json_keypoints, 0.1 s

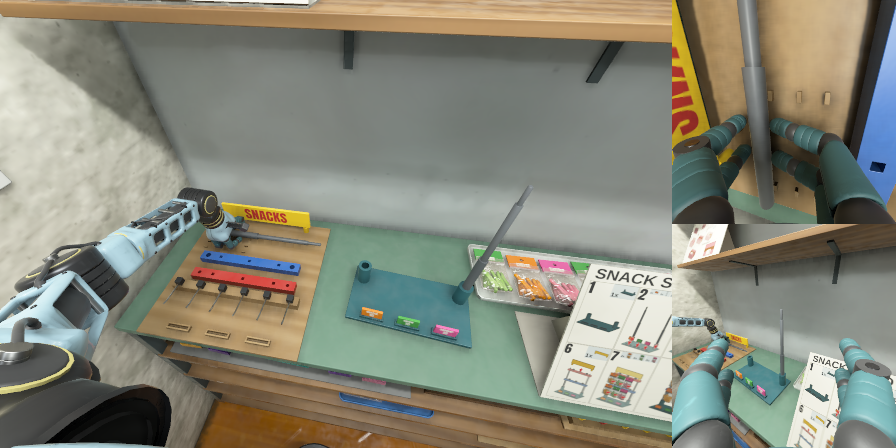R 331 -378 382, 74 67 -5, 67 -74 0, 112, tips 19 -66 131, 19 66 131, -19 66 131, -19 -66 131. L 541 515 13, 28 4 -96, -95 -14 -29, 25, tips 18 -6 123, 19 -47 131, -19 -45 131, -19 -6 120. Base. Head 20 46. Camera 127 27 663, 65 24 -72, 34 -94 0
{"right": {"points": [241.5, -458.6, 388.8, 286.6, -329.5, 382.2, 374.7, -427.5, 382.4], "thumb": [18.7, -65.9, 131.3], "index": [18.6, 65.8, 131.1], "middle": [-18.6, 66.4, 131.0], "ring": [-18.6, -66.2, 131.0]}, "left": {"points": [507.3, 510.2, 127.5, 520.2, 512.0, 6.1, 562.6, 518.3, 18.9], "thumb": [18.4, -6.2, 123.3], "index": [18.6, -47.1, 131.0], "middle": [-18.6, -45.4, 131.1], "ring": [-18.6, -5.6, 120.0]}, "base": [0.0, 0.0, 0.000], "head": [0.348, 0.804]}

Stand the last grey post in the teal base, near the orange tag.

{"right": {"points": [242.0, -458.4, 388.8, 287.0, -329.3, 382.2, 375.1, -427.3, 382.5], "thumb": [18.7, -66.2, 130.6], "index": [18.6, 66.1, 130.5], "ring": [-18.6, -66.1, 131.0]}, "left": {"points": [507.7, 510.4, 126.7, 517.5, 511.9, 4.5, 565.7, 519.1, 19.0], "thumb": [19.5, 0.1, 126.4], "index": [18.6, -47.5, 131.0], "middle": [-18.6, -45.8, 131.0], "ring": [-18.6, -5.9, 119.8]}, "base": [0.0, -0.1, 0.000]}
